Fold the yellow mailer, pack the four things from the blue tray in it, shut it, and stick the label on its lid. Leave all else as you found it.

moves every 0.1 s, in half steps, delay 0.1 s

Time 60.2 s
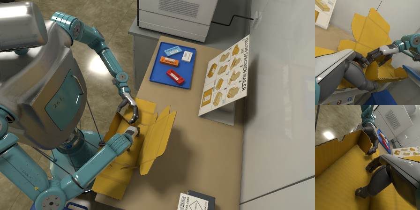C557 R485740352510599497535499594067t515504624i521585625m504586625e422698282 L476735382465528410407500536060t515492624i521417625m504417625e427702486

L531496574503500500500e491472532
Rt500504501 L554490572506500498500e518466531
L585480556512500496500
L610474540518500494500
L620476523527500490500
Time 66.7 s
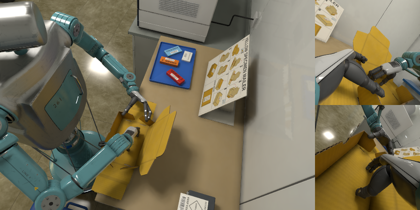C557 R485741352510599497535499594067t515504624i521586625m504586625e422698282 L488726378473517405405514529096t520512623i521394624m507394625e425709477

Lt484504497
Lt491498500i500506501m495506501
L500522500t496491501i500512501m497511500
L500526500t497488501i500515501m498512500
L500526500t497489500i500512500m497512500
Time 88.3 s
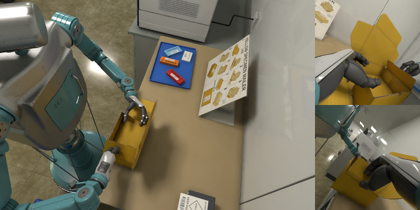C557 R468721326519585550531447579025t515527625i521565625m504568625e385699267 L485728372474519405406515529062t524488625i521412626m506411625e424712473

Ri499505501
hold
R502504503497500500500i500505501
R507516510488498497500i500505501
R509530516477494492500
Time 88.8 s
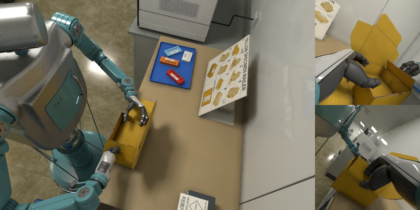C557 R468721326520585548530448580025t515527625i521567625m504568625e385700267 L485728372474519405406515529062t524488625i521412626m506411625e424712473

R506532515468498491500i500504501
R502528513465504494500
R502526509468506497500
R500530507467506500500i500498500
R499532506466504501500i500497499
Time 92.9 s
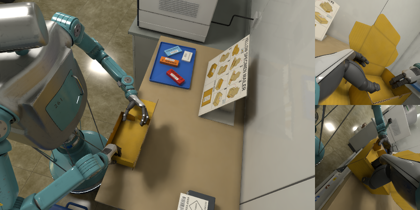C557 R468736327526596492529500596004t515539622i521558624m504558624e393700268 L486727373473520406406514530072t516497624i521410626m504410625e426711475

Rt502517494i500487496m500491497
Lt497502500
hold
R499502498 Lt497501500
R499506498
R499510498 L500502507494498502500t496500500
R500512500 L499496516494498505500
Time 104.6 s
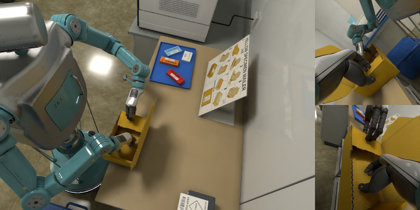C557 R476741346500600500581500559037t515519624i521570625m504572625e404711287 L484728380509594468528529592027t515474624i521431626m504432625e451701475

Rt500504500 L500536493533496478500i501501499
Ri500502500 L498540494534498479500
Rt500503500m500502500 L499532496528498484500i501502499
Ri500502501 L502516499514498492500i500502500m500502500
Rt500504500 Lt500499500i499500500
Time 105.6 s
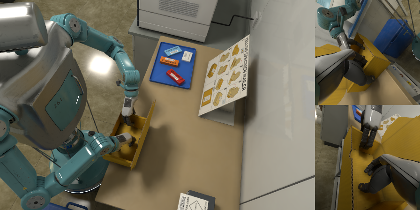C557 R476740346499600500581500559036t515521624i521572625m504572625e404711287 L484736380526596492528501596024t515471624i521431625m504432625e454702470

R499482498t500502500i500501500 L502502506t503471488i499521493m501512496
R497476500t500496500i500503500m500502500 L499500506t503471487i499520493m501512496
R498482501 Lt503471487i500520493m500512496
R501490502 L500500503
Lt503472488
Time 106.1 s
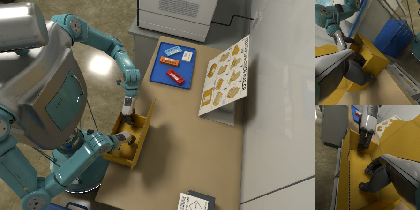C557 R476736346500600500581500559039t515520624i521574625m504574625e405710286 L484736381526596492528501596015t516466623i521436624m504437624e453701472

Li499518494
L500500500t503472487i498518493m501511496
hold
Lt502478490i499515494m500510497
hold
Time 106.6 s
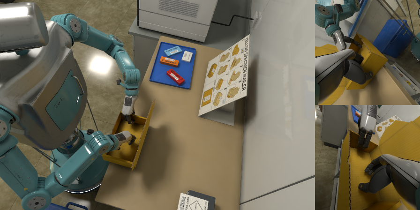C557 R476736346500600500581500559039t515520624i521574625m504574625e405710286 L484736381526596492528501596003t516460621i520441623m505441624e453701472

L497500500
R499500498 L497500500502502499500t503476489i500517494m501511496
L497502500
hold
Lt502474488
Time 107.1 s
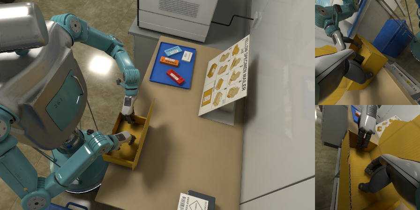C557 R476736346500600500581500559039t515520624i521574625m504574625e405710286 L484736381526596492529500596003t517460622i523442624m504442624e453701472

R500498500
R500472500
R500436500
R498422497498488497500 L500502500
R494426492497474492500 L500504500
R481444474498458487500 L500508500
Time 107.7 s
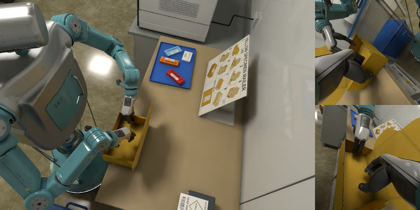C557 R475723345502600499577499564039t515520624i521574625m504574625e411706283 L484736381526596492529500596003t517460623i523442624m505442625e453701472

R467464452498442481500 L500512500m500511494
R472482456499452486500 L500518500
L500524500
R500502497500496500500 L498526501t503473486i497516492m500509496
L500524503503500500500
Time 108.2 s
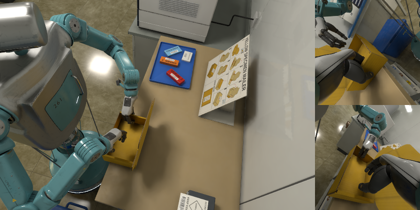C557 R470716338513599501551492586039t515520624i521574625m504574625e406700272 L484736381527596491529501596003t516461623i523443624m504443624e453701472

L501524502
hold
hold
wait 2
R506502498
hold
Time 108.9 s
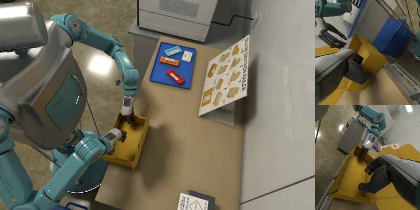C557 R470716338513599501551493586039t515520624i521574625m504574625e406700272 L483737381527596491529501596003t515460622i519442623m503443624e452701472

hold
hold
R525488546518504504500t500504500i500497500m500497500
R545474594534510509500t500510500i500492500m500492500
R553478605540512510500t500512500i500489500m500489500
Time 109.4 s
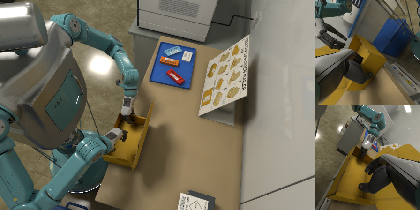C557 R472715341512599506552489584039t515520624i521574625m504574625e408701275 L483737381527596491529500596003t515461622i519443623m503443624e452701472

R554492595538510507500t500511500i500489500m500489500
R557512590525502496500t500502500i500499500m500499500e528526574
R561530584509494486500t501512496i500493498m500497499e527518570
R552544566502490479500t500501500i500497500m500497500 L503522500
R538550544500488480500t501506498i500496499m500497499
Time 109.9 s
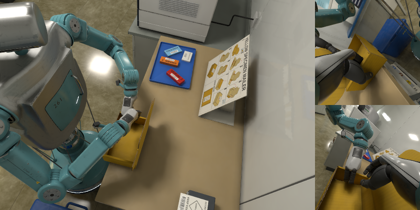C557 R487715369511595530555469577016t515532624i521563625m504564625e419708295 L483737381527596491529500596003t515460622i519442623m503443624e452701472

R520548520500492487500t501514495i500491497m500495498
R509542506t500498501i500500501m500499501
R503534498t500505499i500496499m500498500
R500530497t499490504i500505502m500502502
R502532496t500499500i500501500m500501500
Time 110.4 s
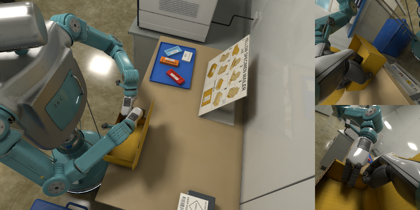C557 R492725375518593532547463580003t516540622i521557624m504559624e419710299 L483737381527596491529500596003t515460622i519442623m503443624e452701472

R502536496
R502536496t500502499
R502536496
hold
hold
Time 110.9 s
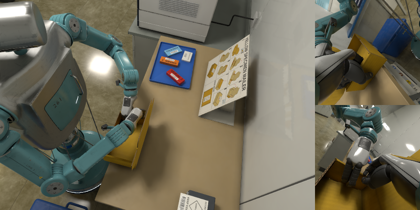C557 R492725375520592534547461579004t516539622i521558623m504559624e418710299 L483737381527596491529500596003t515461622i519442623m503443624e452701472

R501496494t500498501i500501501m500502501
R494462489491502504500t500491502i500507502m500507502
R479446478486510508500t500484502i500513501m500513501
R455460456479520516500t500483501i500514501m500513501
R436476428474526519500m500509500
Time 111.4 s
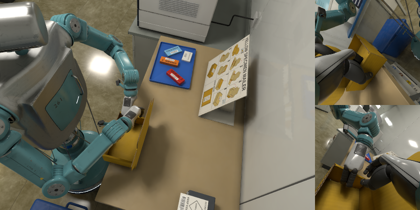C557 R486717369515596523555472579029t515526624i521569625m504570625e419708295 L483737381527596491529501596003t515460622i519442623m503442624e452701472

R429488408474532519500e464500455
R449498408489544506500
R479508418503556488500
R504520425510562477500
R516528431514562475500
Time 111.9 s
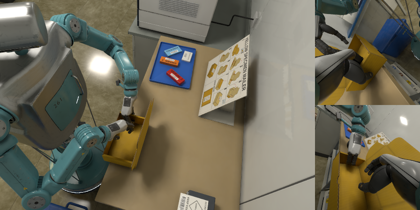C557 R476717347523597510584475549039t515520624i521574625m504574625e400712287 L483737381527596491529501596003t515460622i519442623m503442624e452701472

R520538447512560473500
R520548467511552474500
R515574484506532485500 L503516500
R514594492 L503512500
R521574492 L503508500
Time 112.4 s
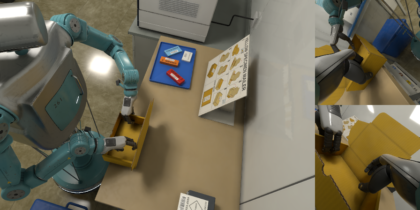C557 R482733338541591506590458514039t515520624i521574625m504574625e379718297 L483737381527596492529500596003t515460622i519442623m503442624e453701472

R531538492 L504504499
R542514489 L512502496
R548504487 L522504493
R554502485 L540504490
R558502484m500501500 L558504487
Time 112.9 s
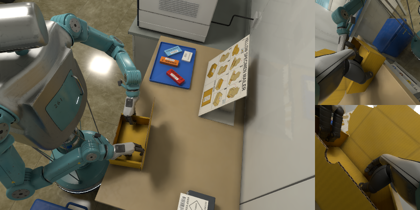C557 R491738336541591506590458514038t516521624i521574625m504573625e384718297 L487736380526596492529500596003t516459622i519441624m503443624e454701470

R563502480t499499500 L573504480t502475488i501519492
R561502482 L576504478
R539502488t499498500 L549504486
Rt500498501 L519504496
hold
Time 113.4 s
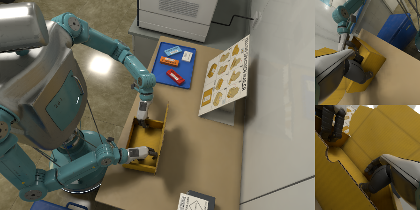C557 R504738332541591506590458514038t515521624i521574625m504574625e397716296 L502736376526596492529500596003t516460622i521441624m503442624e462700462

R500502500t500498501
B500501500
Rt500497500 B503509500
B508524500
Rt501497500 B513536500
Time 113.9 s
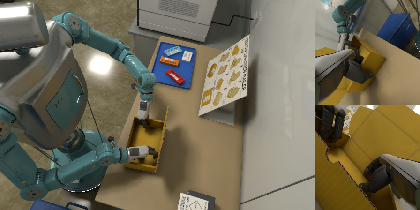C557 R505737334542591507590458514039t515520625i521574625m504574625e398716297 L503736378527596492529500596003t516460622i521441624m503442624e463700463

B514540500
B511534500
B506520499
hold
hold
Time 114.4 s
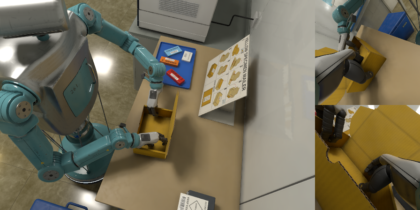C557 R516737349541591506590458514039t515520624i521574625m504574625e409716312 L513736393526596491529500596003t516459622i521441624m503442624e473700478

hold
hold
hold
hold
R500500500 L500500500
hold
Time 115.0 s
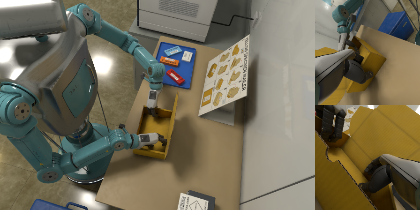C557 R515737348541591506590458514039t516520624i521574625m504574625e408716312 L513736393527596492529500596003t516460622i521441624m503442624e473700478

Rt499497500
hold
R500502500500498500500 Lt501478490i499517493m501508496
R490500513494482512500 Lt500491497i500507498m501504499
R476500525488462527500 Lt500501500i500499500m500499500
R472502529484450535500t500499500 L502500499t500501500
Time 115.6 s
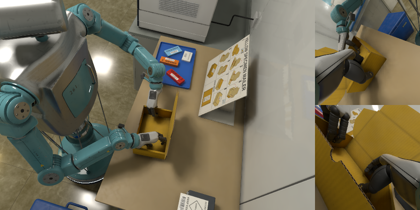C557 R513738350535593507591464523041t515518624i521574625m504574625e410715309 L513736393527596492529500596004t516460622i521441624m504442625e473700478

R475504526483448538500t500502500 Lt500501500i500498500m499498500
R484504519485450536500 L500498500t500502500i500498500m500498500
R492506513486452535500 L500494500t500505500i500495500m500495500
R498518507491468524500 L500466500t499515501i500487500m500489500
R500528503 L500432500t499516501i500487500m500488500
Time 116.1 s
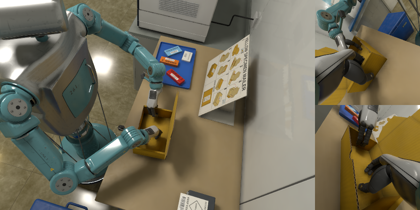C557 R507740355501600500576499565040t515519624i521574625m504574625e430702300 L513733392526596492529500596017t516467623i521434625m503436625e474699478

R498526501 L501424502499492508500i500491501
L505436504500482520500t500507501i500498501m501495501
Rt501502500 L511454512499470536500
Rt501503500i500499500 L514470522499460546500m501499500
Rt501508500i500497500m500498500 L517480532500454553500
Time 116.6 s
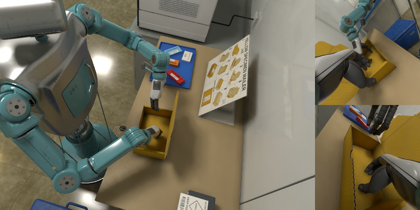C557 R508740356500600500575500566041t515518624i521573625m504574625e431701300 L513718395505600495508505600039t515480624i521426626m504426626e479694478

Rt501513498i500493499m500497499 L520486540500452553500
Rt501514498m500496499 L521490542500452553500
Rt501512498i500494499 L517494540497452552500
Rt501509499i500497499m500500501 L520496537488452547500
R499524498500498500500t501506500i500501500 L529498536478450541500
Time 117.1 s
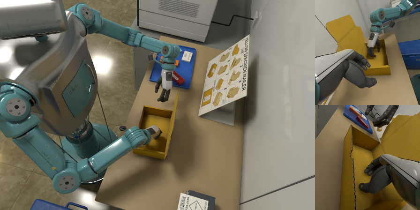C557 R507741356500600500575500566034t514520624i521569624m504570624e431701300 L516715405465593485466502594039t515480624i521426626m504426625e478693481

Rt501504500m500502501 L541500534473448538500
Rt501503500i500502501 L551502532470448537500
R497524500t500502500i500503501m500503500 L558504524470448537500
L562504516472448536500
Rt500501501i500504501m500503501 L574506502471448532500
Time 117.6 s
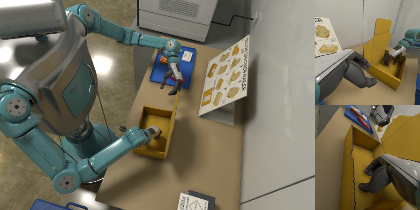C557 R507741356500600500575500567035t515520624i521569624m504572624e431701300 L529713411454564439422502562039t515480624i521426626m504426625e470698486

L589508488469448526500
L591510472468452521500
L584510459471456514500
L548508441482470509500
L507504430494486502500
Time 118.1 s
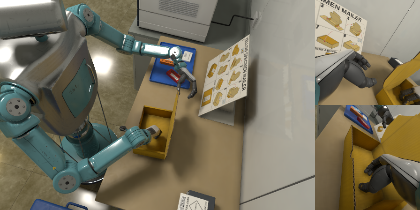C557 R507740356500600500575500567036t515520624i521570625m504572625e431701300 L549714404473538412404498528039t515480624i521426626m504426625e471703476

Rt501500500 L471500452
L447500490
L440500503
L438500491
L446500468t500502500
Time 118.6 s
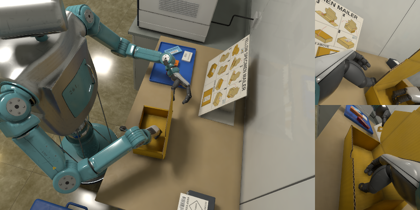C557 R508740356500600500575500567036t515520624i521570625m504572625e431701300 L539714397477538410403499525037t515478624i521426626m504426625e463708476

L456502451
L470502437t501505501
L486502431t502506501
L494500449
L500500477t503503500
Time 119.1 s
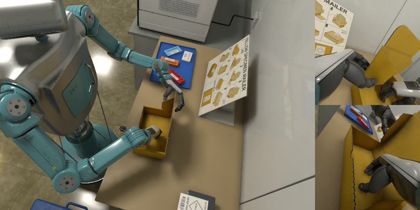C557 R508740356500600500575500567036t515520624i521570625m504572625e431701300 L530714384476538410403498525040t514481624i521426626m504426625e459711473

hold
L503502498
Lt502500500
L503502498t501501500i500502500m500501500
L504502489t500499500i500508500m500507500
L507504480i500513500m500512500
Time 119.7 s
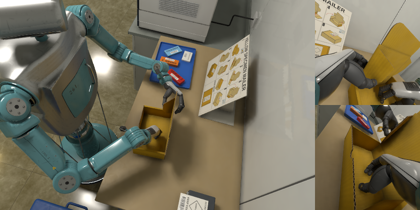C557 R508740356500600500575500567036t515520624i521570625m504572625e431701300 L530714382476538410403499525041t515484624i521428626m504428625e460711471

L509506476t500499500i500512500m500512500
L508506477i500507500m500505500
L505504484i500504499m500504500
L506502488t501492499i500504498m500500499
hold
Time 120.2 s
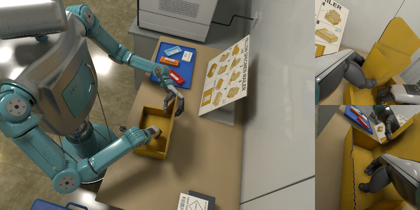C557 R508740356500600500575500567036t515520624i521570625m504572625e431701300 L532714377476538410403498525028t515483624i521441625m504439625e462711467

Lt501491499i500504499m500501499
Lm500502500
Lt500494499i500504499
Lt500493499i500506499m500503500
Lt500492499i500507499m500503500
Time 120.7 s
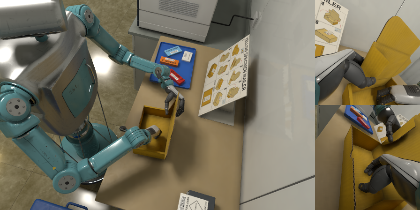C557 R508740356500600500575500567036t515520624i521570625m504572625e431701300 L532714377476538410403498525020t515477624i521443624m504440624e462711467

Lt501491499i500507498m500503499
Lt501490498i499508497m500504499
Lt501490498i499509497m500504499
Lt501490498i499509497m500504499
Lt500491498i500509497m500503499
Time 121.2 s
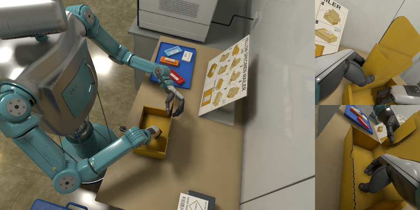C557 R508740356500600500575500567036t515520624i521570625m504572625e431701300 L532714377476538410403498525006t516469623i520449624m504446623e462711467

R502502499500500500500 Lt500490498i500510497m500504500
Lt501488497i499512496m500504500
R503502500 Lt501486496i498512495m500505499
Lt501483495i498513494m500505498
Li499514494m500505498
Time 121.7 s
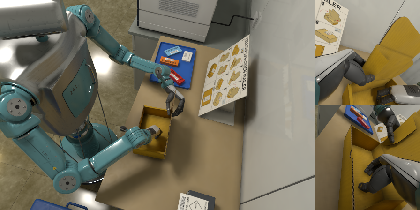C557 R508740356500600500574500567037t516520624i521572625m504573625e431701300 L532714377476538410403499525004t515469623i519451624m504449624e462711467

Ri500502500m500501500 L498504501t501492498i501507498m500502499
Rt500499500i500503500m500502500 L497504502t501500500i501500500m500499500
Rt500498500i500504500m500503500 L495502506t500501500i499498500m500498500
Rt500497500 L496502511t500502500i500498500m500498500
Rm500502500 L498502521t500502500i500498500m500498500
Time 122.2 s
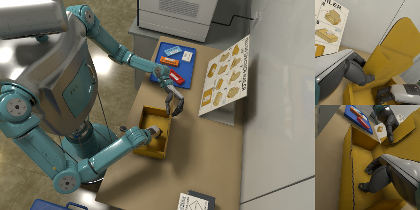C557 R508740356500600500574500567041t516519624i521575625m504575625e431701300 L531714378476538410403498525009t516472624i521448625m504447624e461712468

Rt499497500 L502502536t500502499i499498499m500497499
Ri501501500 L506502555t500508499i500485499m500486500
L507500572t500514500i500480499m500478500
L498498577503506498500t500514500i500477499m501481501
L481496572512512493500t500506501i500489500m501491501
